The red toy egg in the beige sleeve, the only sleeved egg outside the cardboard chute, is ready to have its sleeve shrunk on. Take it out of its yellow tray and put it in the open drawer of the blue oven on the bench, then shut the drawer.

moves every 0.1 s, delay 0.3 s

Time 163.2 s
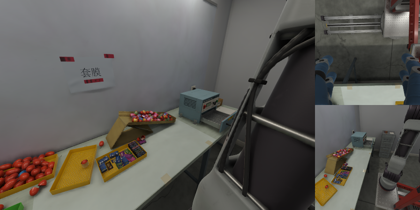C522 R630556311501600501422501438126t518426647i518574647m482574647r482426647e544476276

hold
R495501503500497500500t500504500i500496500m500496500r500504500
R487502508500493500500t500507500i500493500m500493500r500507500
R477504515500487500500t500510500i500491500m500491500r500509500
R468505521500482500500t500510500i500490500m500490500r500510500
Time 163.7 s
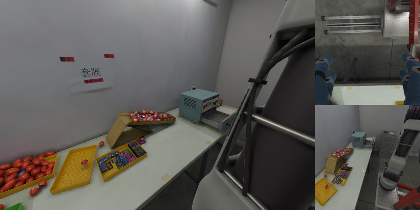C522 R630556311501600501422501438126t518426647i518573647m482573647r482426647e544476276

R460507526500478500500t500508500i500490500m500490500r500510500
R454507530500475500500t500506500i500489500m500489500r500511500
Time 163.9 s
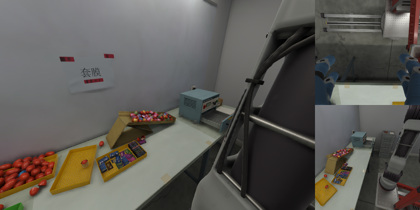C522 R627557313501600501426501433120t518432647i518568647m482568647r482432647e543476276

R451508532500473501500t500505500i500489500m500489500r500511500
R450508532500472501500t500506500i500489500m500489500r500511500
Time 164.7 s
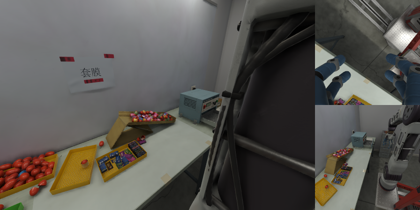C522 R590563336501600500487500401074t518451647i518542647m482542647r482458647e528475270

R446508524500471501500t500509500i500495500m500495500r500505500
R445509523501471501500t500510500
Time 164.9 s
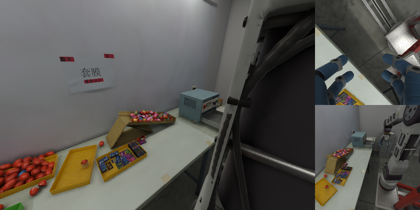C522 R580565341501600500507500400063t518457647i518535647m482535647r482465647e527475268

R445509522501471501500t500504499i500493498m500493498r500507498
R445509521500472501500t500515496i500477493m500477493r500523493
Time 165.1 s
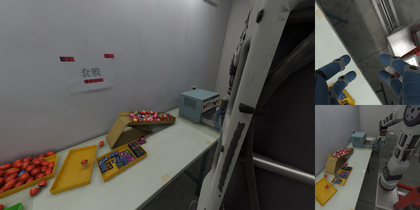C522 R569566346501600500526499403054t518462647i518531647m482531647r482469647e527475267

R444509519500472501500t500503500i500500499m500500499r500501500
R443509517500472501500t500506499i500496499m500496499r500504499
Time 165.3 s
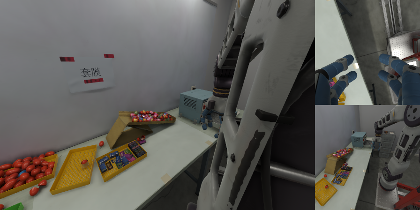C522 R558568351501600500545500411045t518468647i518529647m482529647r482471647e527475267

R443509516501471501500t500496502i500511503m500511503r500489503
R442509515500471501500i500507502m500507502
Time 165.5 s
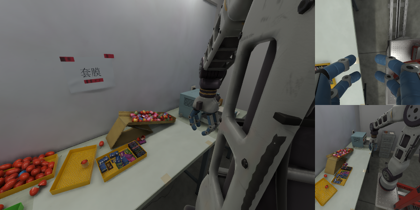C522 R544571356501600500566499424025t518476645i518517643m482517643r482483644e528475269

R442509513500471501500t500497501
R442509512500472501500
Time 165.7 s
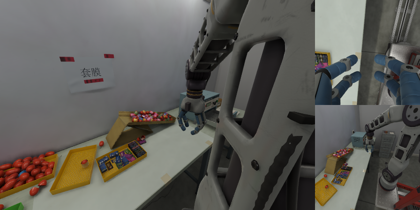C522 R535572358501600500576499435030t518475646i518521645m482521645r482480645e528475270

R442509511500472502500
R441509510500472502500r500499500
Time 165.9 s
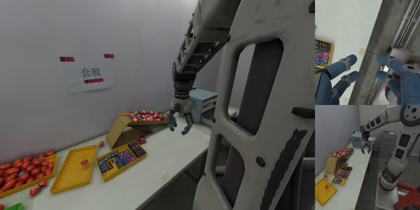C522 R524574361501600500588499452038t518472647i518526646m482526646r482474646e528475273

R441509508500472501500
R440508506500472501500
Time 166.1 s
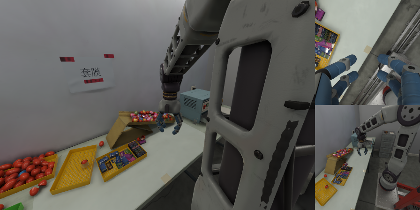C522 R512575363501600500595499470040t518472647i518527646m482527646r482473647e527475277

R440509505500472501500
R441509505500472501500
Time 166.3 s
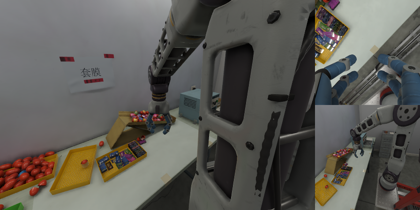C522 R497578365501600500600499494040t518472647i518528646m482528646r482472647e524476283

R441509505500472501500
R441509505500472501500
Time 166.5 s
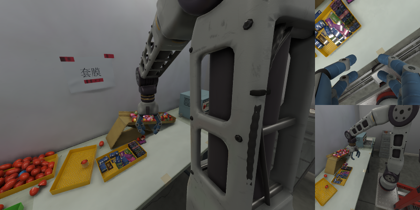C522 R485579365501600500599499513040t518472647i518528646m482528646r482472647e520477288

R440509505500473501500
R440509504500473501500
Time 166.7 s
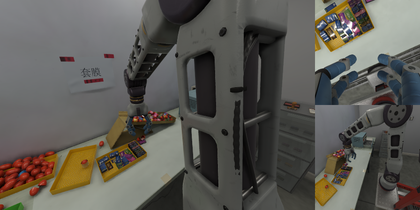C522 R476581366501600500596499528040t518472647i518528646m482528646r482472647e518478290

R441510504500472501500
R441512504500472501500
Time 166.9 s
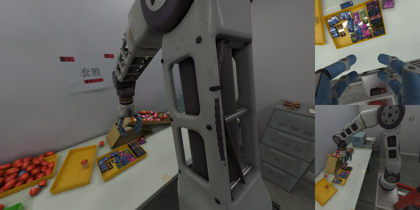C522 R464582367501600500589499546040t518472647i518528646m482528646r482472647e512479294

R442516504499471501500
R443519504499471501500
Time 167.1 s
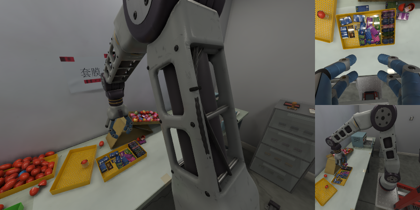C522 R452584367501600500579499562040t518472647i518528646m482528646r482472647e506482299

R446524504500470501500
R448528503500470501500
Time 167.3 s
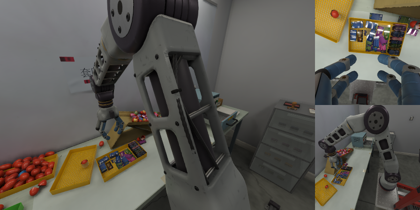C522 R440587368501600500565499576040t518472647i518528646m482528646r482472647e499485303

R451533503500469501500
R454537503500469501500
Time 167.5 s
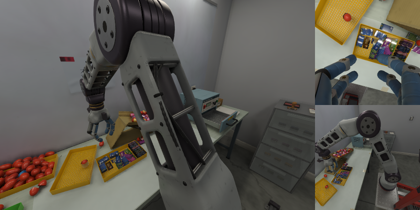C522 R429591369501600500548500588040t518472647i518528646m482528646r482472647e492489307

R459539503500471501500
R464539502500474501500
